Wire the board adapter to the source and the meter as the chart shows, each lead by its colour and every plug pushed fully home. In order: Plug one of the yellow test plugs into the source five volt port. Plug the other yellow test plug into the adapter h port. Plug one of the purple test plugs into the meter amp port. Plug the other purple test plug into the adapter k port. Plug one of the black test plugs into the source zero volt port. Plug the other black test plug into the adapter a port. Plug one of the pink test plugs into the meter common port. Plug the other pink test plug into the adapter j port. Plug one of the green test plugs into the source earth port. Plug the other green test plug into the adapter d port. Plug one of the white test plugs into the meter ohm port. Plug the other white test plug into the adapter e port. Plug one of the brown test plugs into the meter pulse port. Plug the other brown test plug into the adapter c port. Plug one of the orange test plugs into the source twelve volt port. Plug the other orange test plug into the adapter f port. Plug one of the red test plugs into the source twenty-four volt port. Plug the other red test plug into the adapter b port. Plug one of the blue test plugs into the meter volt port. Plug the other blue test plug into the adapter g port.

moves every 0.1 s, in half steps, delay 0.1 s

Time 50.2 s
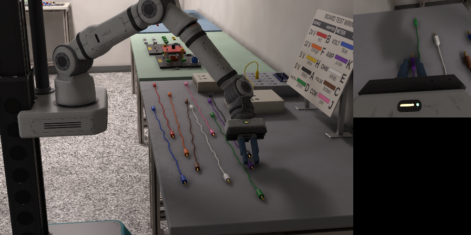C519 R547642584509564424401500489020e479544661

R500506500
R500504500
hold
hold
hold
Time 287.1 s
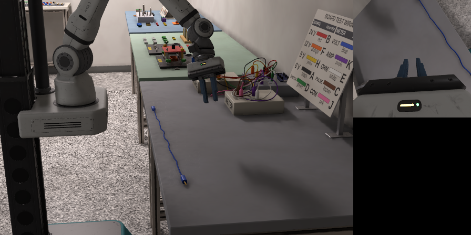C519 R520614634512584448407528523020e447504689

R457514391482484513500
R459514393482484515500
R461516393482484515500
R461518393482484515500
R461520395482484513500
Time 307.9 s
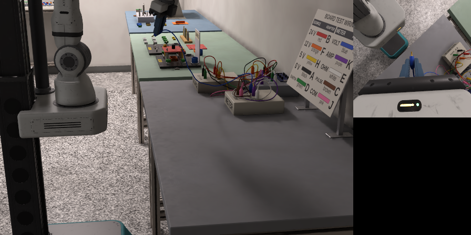C519 R479570718478593529552486584012e402492704

R576442556491492480500
R584460562491492478500
R588478568491492478500
R592490569491492478500
R592504569491492478500
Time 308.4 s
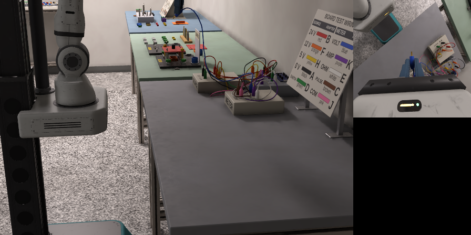C519 R499556733494598519543485589012e411493705

R592512569491492478500
R590518567491490476500
R590522567491490476500
R590526567491492478500
R592528567491492478500
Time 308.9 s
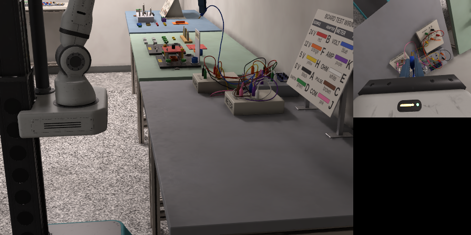C519 R522559752512599511532485593012e428496713

R590532565491492476500
R588534566491492476500
R586540566491492478500
R586546564489490478500
R582554560489490476500
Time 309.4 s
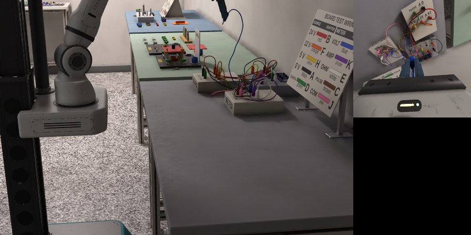C519 R546567770530595505523488597012e445504725

R578558558491492476500
R574568554491492478500
R571576550491490478500
R563584544489490478500
R555588538489492476500
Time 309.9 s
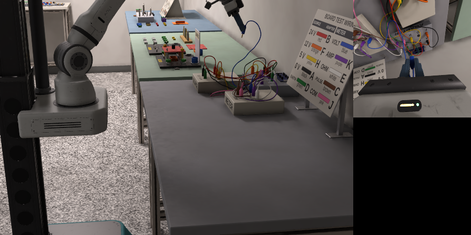C519 R566583786548588500513493599012e459517738

R547596533491492476500
R541602527491492478500
R531606519494492484500
R520604515496496492500
R514586510498498496500
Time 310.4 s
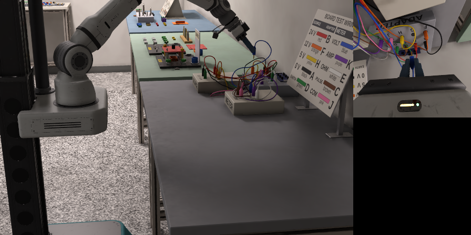C519 R578608794564577497505500600012e468530747

R510562506
R504534502
hold
hold
hold
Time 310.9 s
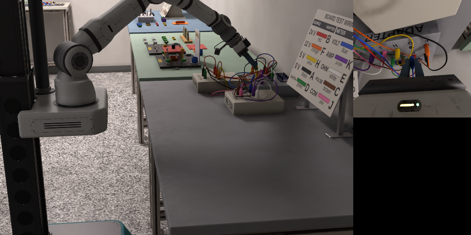C519 R580622796565576497504500600012e472537750

R504498508
R511498518
R513504520
R512508516
R506512508
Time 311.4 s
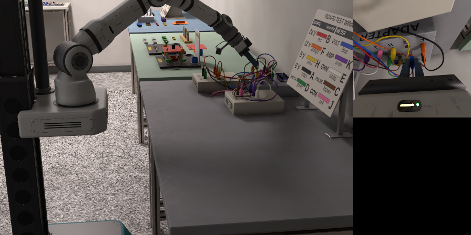C519 R582622799565576497504501600012e474540752

R500512500
R486508484
R473502471
R467498463
R471498465
